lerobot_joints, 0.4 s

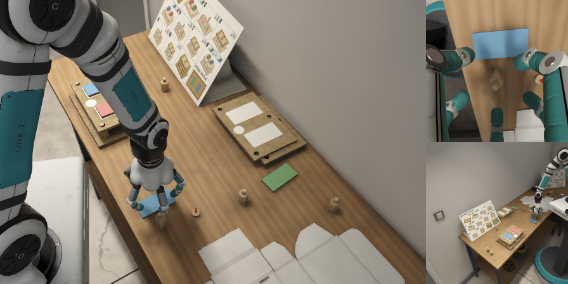R joints -43 23 140 2 17 80, 298 230 103, -1 1 -100, 78 -62 -1, 78, tips 0 -55 147, 43 -13 147, 26 36 147, -25 35 147, -44 -14 147. Torso joints 802. Base. Camera 306 -334 984, 15 62 -77, 98 -19 4
{"j1.pos": -43.3, "j2.pos": 22.7, "j3.pos": 140.1, "j4.pos": 2.1, "j5.pos": 17.1, "j6.pos": 79.7, "grip.pos": 50, "thumb_x.pos": 0.0, "thumb_y.pos": -54.7, "thumb_z.pos": 147.3, "index_x.pos": 42.7, "index_y.pos": -13.5, "index_z.pos": 147.0, "middle_x.pos": 26.0, "middle_y.pos": 36.0, "middle_z.pos": 147.0, "ring_x.pos": -25.0, "ring_y.pos": 34.5, "ring_z.pos": 146.9, "little_x.pos": -44.1, "little_y.pos": -14.4, "little_z.pos": 147.3, "t1.pos": 802.3, "forward.pos": 0.0, "left.pos": 0.0, "turn_left.pos": 0.0}

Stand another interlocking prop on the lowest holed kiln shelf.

{"j1.pos": -39.4, "j2.pos": 24.8, "j3.pos": 141.4, "j4.pos": -0.5, "j5.pos": 13.8, "j6.pos": 76.2, "grip.pos": 32, "thumb_x.pos": 0.0, "thumb_y.pos": -37.8, "thumb_z.pos": 146.3, "index_x.pos": 30.1, "index_y.pos": -9.8, "index_z.pos": 146.0, "middle_x.pos": 18.9, "middle_y.pos": 25.2, "middle_z.pos": 146.1, "ring_x.pos": -18.0, "ring_y.pos": 24.0, "ring_z.pos": 146.0, "little_x.pos": -31.1, "little_y.pos": -10.0, "little_z.pos": 146.4, "t1.pos": 802.4, "forward.pos": -0.1, "left.pos": 0.1, "turn_left.pos": 0.0}
